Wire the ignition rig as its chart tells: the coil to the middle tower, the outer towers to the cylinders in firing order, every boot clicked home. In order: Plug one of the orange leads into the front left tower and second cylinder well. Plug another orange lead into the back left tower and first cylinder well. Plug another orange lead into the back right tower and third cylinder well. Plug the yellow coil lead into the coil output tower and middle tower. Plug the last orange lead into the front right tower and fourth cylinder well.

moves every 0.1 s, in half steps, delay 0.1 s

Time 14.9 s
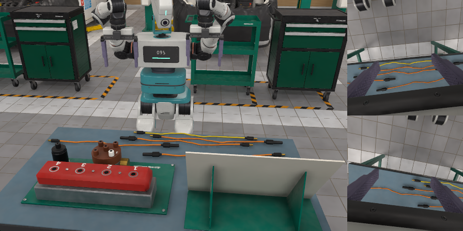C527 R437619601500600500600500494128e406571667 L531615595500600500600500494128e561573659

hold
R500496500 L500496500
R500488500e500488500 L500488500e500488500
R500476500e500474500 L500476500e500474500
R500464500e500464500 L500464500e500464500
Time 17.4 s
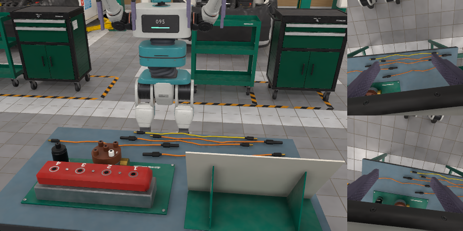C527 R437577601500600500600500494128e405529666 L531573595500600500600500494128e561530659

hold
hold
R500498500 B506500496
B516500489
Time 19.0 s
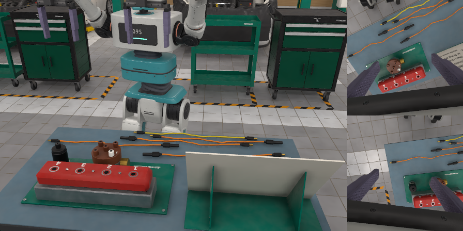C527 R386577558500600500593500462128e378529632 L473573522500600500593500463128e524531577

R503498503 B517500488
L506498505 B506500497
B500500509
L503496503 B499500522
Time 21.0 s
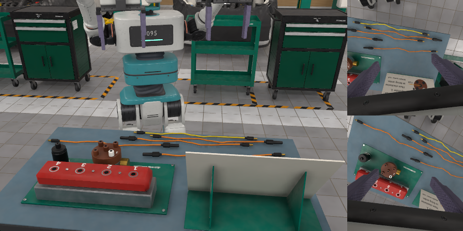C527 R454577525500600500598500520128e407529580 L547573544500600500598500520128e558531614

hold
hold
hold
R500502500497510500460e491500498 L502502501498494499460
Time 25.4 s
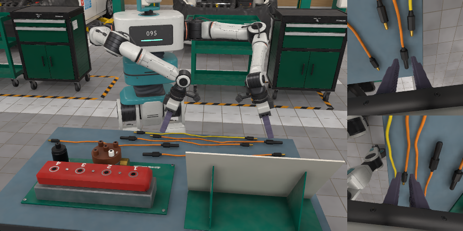C527 R485680560467594507481500402020e441582561 L603680547534594496510500599030e594585617

R473512504500498500500 L503516500
R475514503 L503514500
R476518504 L503514500
R476522504500498500500 L501516498
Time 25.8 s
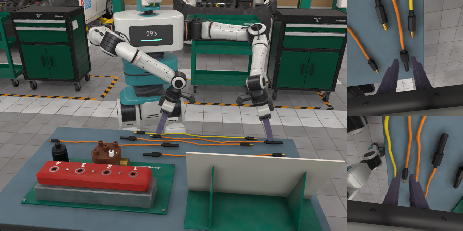C527 R480683561467594506482500402020e438581559 L604683547534594496510500599030e593586616

R485528503 L501526498
R494534501 L500532500
R500530500 L500530500
R502522501 L500522500
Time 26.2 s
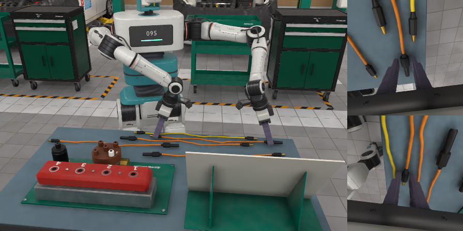C527 R477689561466594506483500402020e436584558 L604689547534594497510500599030e593589614

hold
R501512498500500500480 L500512500502500501470
hold
hold
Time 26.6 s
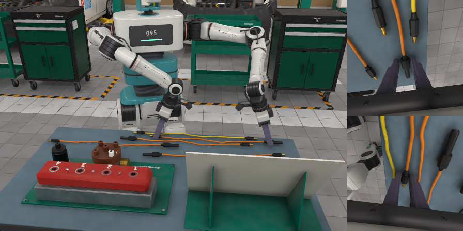C527 R477690561466594506482500402020e437586559 L604690547534594496511500599030e592590614

hold
hold
hold
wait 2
R500486497500500497500 L497484497500500503500
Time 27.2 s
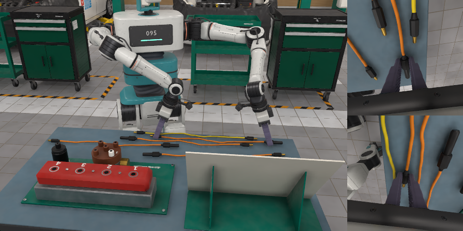C527 R477690561466594506483500402015e437586559 L604690547534594496511500599019e592590613

R497460495499500494500 L490458490501498506500
R490436490497500487500 L477434471500492513500
R483430486497502482500 L463428457502488520500
R481436479497502475500 L448434443503484525500
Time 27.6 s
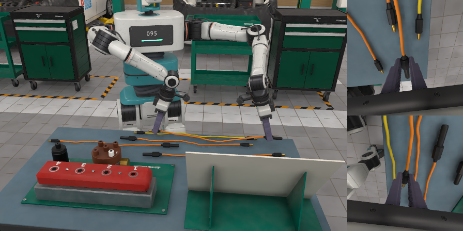C527 R476680560473596504483499402015e431579557 L600680543527596498507500600019e592587614

R479444475495500471500 L441442437502482530500
R476450476494500469500 L435450437498482532500
R476454476495500468500 L432454440496482530500
R477458471497500469500 L431458442496482530500
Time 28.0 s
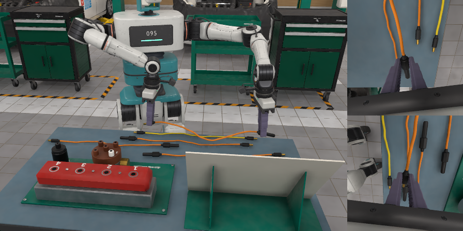C527 R471668555495600500482499402015e410568556 L587668530505600500493500600019e585585604

R477462468495502471500e398488518 L427462444495480532500
R478464470494502469500e402496523 L426464448495480532500
R480466471494500469500e403506528 L426464451493482531500
R483472471495500471500e415510529 L431468455493484528500
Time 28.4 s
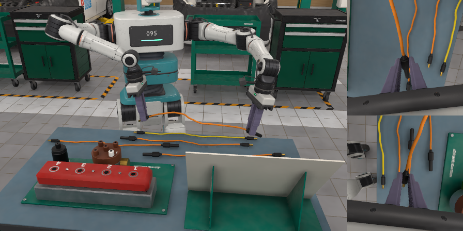C527 R466661549516599496481499402015e387565559 L573660519485599497481500598019e576586595

R487480474498500478500e434514524 L442478464492486522500
R494488485497500487500 L468488479496490512500
L491496495
L500500500499500502500
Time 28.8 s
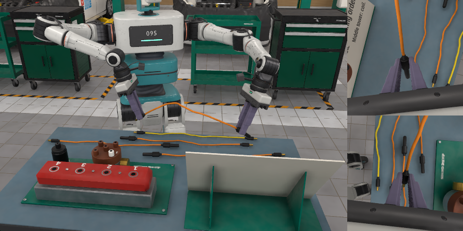C527 R464656544533594493481500402015e372568564 L561655512470595491470500595019e573587592

L500500500
hold
hold
B500500498
B504500489
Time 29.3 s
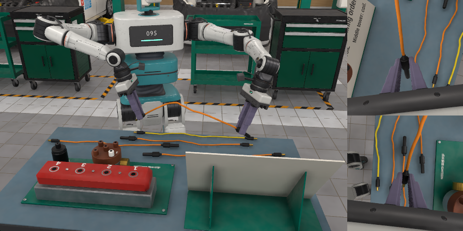C527 R464656544532594493481499402015e373568564 L561655512469595491471500596019e573587593

B510500472
L497502497 B516499455
R497502497 L495502496 B519499446
B519499447
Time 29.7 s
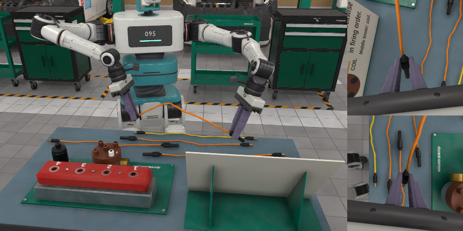C527 R456656540531594491474499404015e366568568 L550655501468595493478500598019e569587581

B515500457
B509500474
hold
L506498502
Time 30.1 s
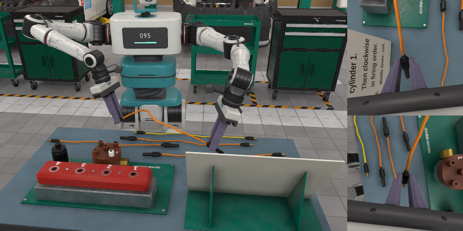C527 R442656536531594487462500408015e357568575 L531655485468595497491500600019e558587561

R503500500
R501500498 L500500500
hold
hold
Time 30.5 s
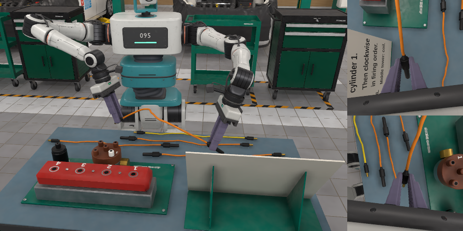C527 R442656536530594487461499408015e357568575 L531655485468595497491500600019e559587562

hold
hold
hold
R494492488496500492500 L469490491500494510500
R490482477492500481500 L437480480497488520500
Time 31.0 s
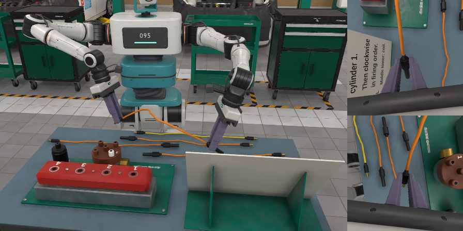C527 R442656536530594487461499408015e357568575 L531655485468595497491500600019e559587561

R487476469490500474500 L413476474494484526500
R490476464488500470500 L403474471495482529500
R495478458488502470500 L398474467493482531500
R498480455487502472500 L397476466492482529500
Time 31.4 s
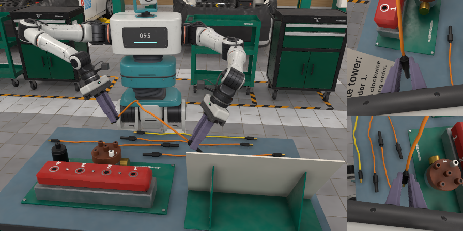C527 R440651528548585479461500408015e348573582 L511649479450586489478500598019e557588560

R502482456489500473500 L394478466492482529500
R504484457489500473500 L395482467490482528500
R505486455487502474500 L395484467489482530500
R507486457487502474500 L395484467487482528500
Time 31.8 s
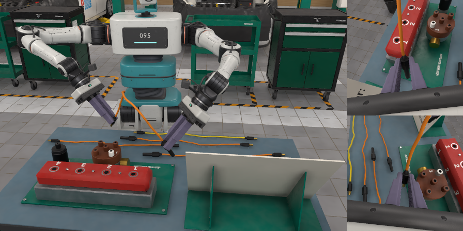C527 R440647519564571472461500408015e343581587 L488645471436573476465500594019e554592559

R508488458489500473500 L395486467486482527500
R508492458487500472500 L396488470486482527500
R507494459487502472500 L396490470485482529500
R506498461489502473500 L400494471483482527500e462530493
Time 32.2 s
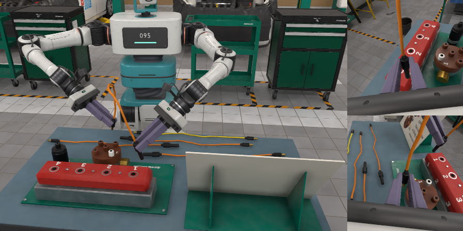C527 R442645509577554466460500408015e342591588 L465642465426555461453500588019e549598558

R506504467489500476500 L410500474484484523500e457534496
R508508471489500478500 L422508476487486520500e450542498
R508518478493502484500 L439518480489488517500
R508526483495502491500 L457524483491492511500
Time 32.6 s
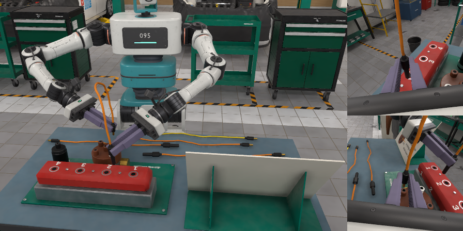C527 R443645503584539463460500408015e343604588 L447642460423539449444500583019e539606557

R506518492497500495500 L478518492
hold
R502500501 L500500500
L500500500
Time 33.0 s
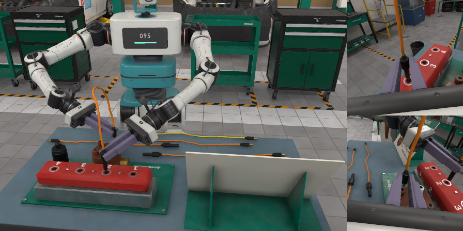C527 R444649501586533461459500409015e345610588 L441645458424533445441500581019e533612558

hold
hold
R502508501 L500510503
R500516503 L502520504
R500522503 L500530503
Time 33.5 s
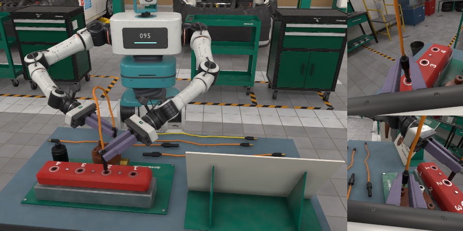C527 R444650501586534462459500409015e345610588 L441646458424534445442500581019e532612558

R500524500 L500534500
R500526500 L500542500
R500532500502500501500 L500550500501498498500
R500542500503500505500 L500562500504498495500
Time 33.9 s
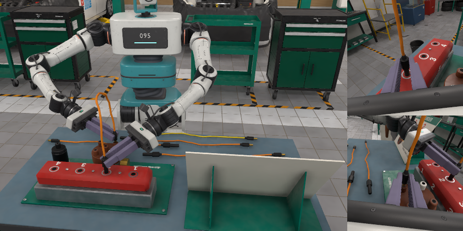C527 R444654501586533461459499409015e346613588 L442653458423533445442500581019e530617559

R500546500505500509500 L500568500506500492500
R500546500 L500562500
R500534500 L500538500
R500516500505500504500 L500518500504502495500
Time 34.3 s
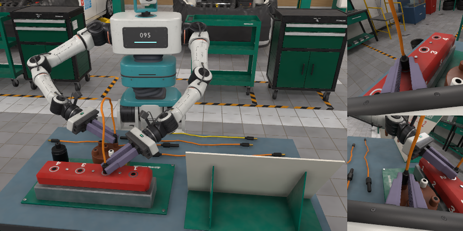C527 R444656501586534461459499409015e347615588 L441659458424533444441500581019e525620561

R500498500503500500500e494488501 L502500501503502500500
R500494500e496488499 L502494501502500501500
R500492500500500500500e498490499 L502494501500500500500
hold
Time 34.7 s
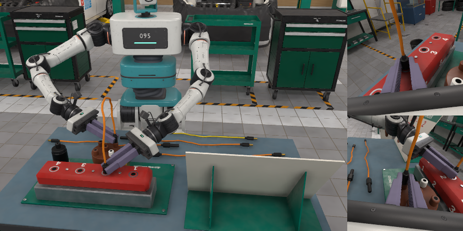C527 R444656501586534462459500409015e346614588 L442659458424533445441500581019e528620561

hold
R500492500498500499510 L502494501500500500510
R500492500498500499506 L502494501500500500506
hold
hold
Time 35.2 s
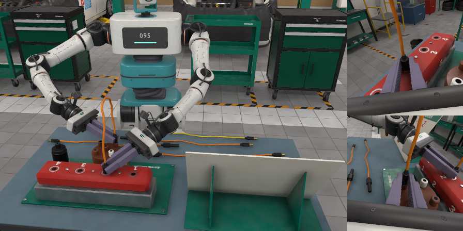C527 R444656501586534462459500409015e347613588 L442659458424534445441500581019e527620561

hold
hold
R495504503 L503504503
R474496513502498501500 L520494516501502498500
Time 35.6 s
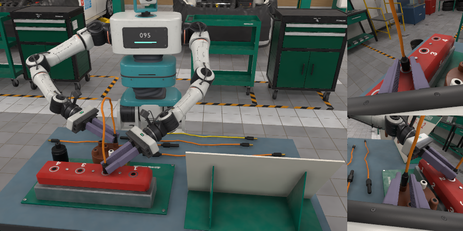C527 R444655501586533461459500409021e346613588 L442658458424533445441500581025e528619561

R452490525503498505505 L539486534503502497505
R431488534506496512500 L554484554506506489500
R421492544508492519500 L557488569511510483500
R420496546510488526500 L555496575516514477500
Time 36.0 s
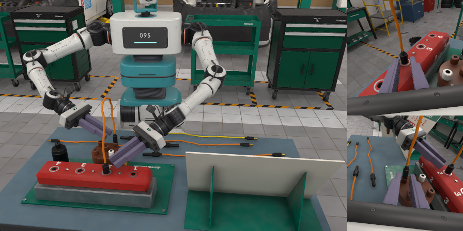C527 R435653506585538463460500408021e341608593 L449656465424538447443500582025e543615561

R424504547512486530500 L548502577520516472500
R428508545512488533500 L544504574519518469500
R432510543512488533500 L540506571518518468500
R436510541511486534500 L538508571516518467500
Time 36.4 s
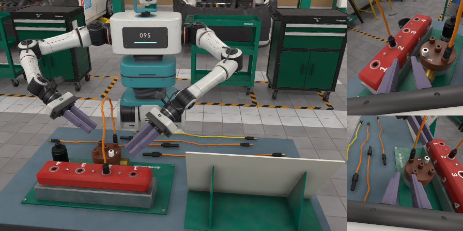C527 R420653514579555473467500405026e335598600 L459655479428555458450500587030e558598562

R437514540511486534500 L536508570515518468500
R437514540509488533500e499490502 L534510569515518468500e503446503
R440514539508486535500e495478506 L533512568514518467500
R441516538508486535500 L530512565513516464500
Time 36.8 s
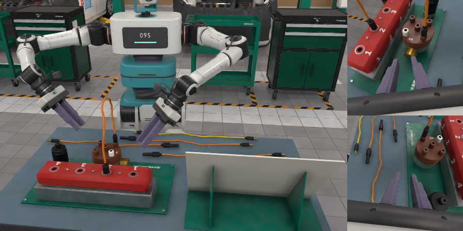C527 R404656524562577485477500403026e333594603 L468658496440576476463500593030e561586563

R443516536506488533500 L530514565512516466500
R444522537505488535500 L528516564512518466500
R448520535505486535500 L527518563510518465500
R448522535505486535500 L525518561508516465500
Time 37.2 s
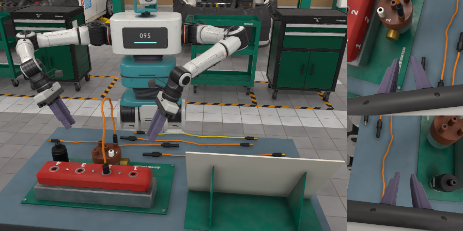C527 R391659533542591494487500401026e333590605 L475661511459591489474500597030e559577562

R448524533502488535500 L528520561508516465500
R448526533501488534500 L526522560506516467500
R450526534501488534500 L526524557505516465500
R451528532502488535500 L526526557505516465500e452476490
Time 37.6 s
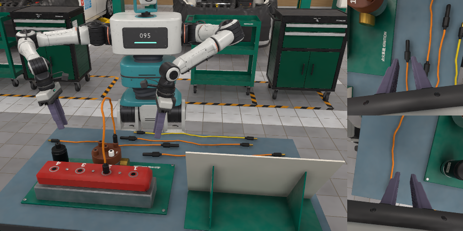C527 R380664540517599499496499400026e332589606 L481665524483598497486500599030e553571561

R452528531501488534500 L525526556505516465500
R456532529500486536500 L522528549502516466500
R462534526498488534500 L519532543501516467500
R472532519498490532500 L515532535499514469500
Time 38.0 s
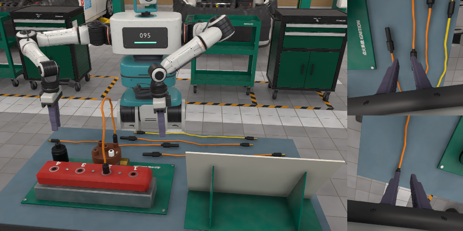C527 R371670546494600500505500400026e332590607 L486670534506600500497500600030e542567559

R480532512499490527500 L511532524500512472500
R488530508498490522500 L507530513499510476500
R495524503496492517500 L503526505499508482500
R497514503498496512500 L502514504500506490500
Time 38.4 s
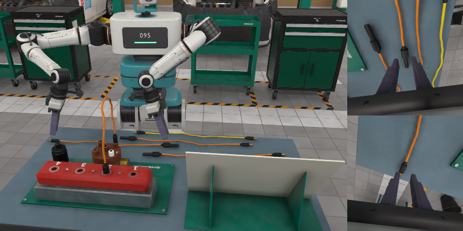C527 R365678550471596496514500401026e333592603 L489678541530595497508500600030e528569556

hold
L500500500
hold
R500502500500502500500
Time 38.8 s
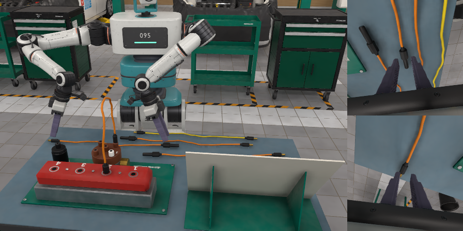C527 R365680550466594495516500401026e334593602 L490680542534594497510500599030e525570556

R499504502500510500500 L498506499500498500500
R499508504500518500500 L498512499
R499512504500522500500 L498516499500498500500
R497514503500522500500 L498516499
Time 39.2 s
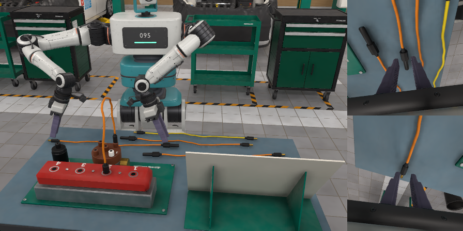C527 R364681551466594497508500400026e334594601 L489681542534594497510500600030e524571556

R497518503500522500500e504498488 L498514499
R499522504498522499500 L500516500500498500500e503518497
R499528502 L500524500e505534494
R500534500500504500500 L500532500e499534494
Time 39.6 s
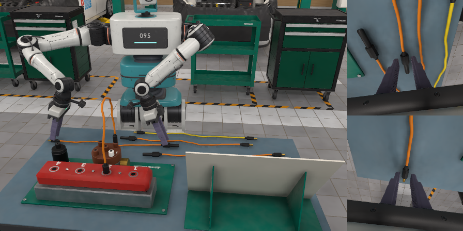C527 R364685552466594503490500400026e336594598 L489685541534594498508500600030e524575555

R500526500 L498528499e497520497
R500518500 L500518500e498512499
R500508500 L500508500
hold
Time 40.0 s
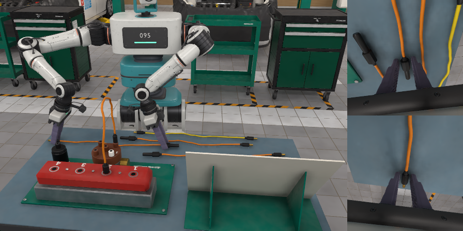C527 R364690552466594503489500401026e337596596 L489690541534594497508500600030e524580554

L500504500500500500500
R500506500501500498474 L500504500500500500470
hold
hold
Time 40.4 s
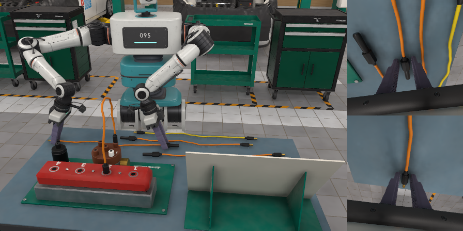C527 R364690552466594504489500401025e337596596 L489690541534594497508500600030e524580554

R500506500500498500500
hold
hold
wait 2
R502478501500500497500 L503478497500500503500
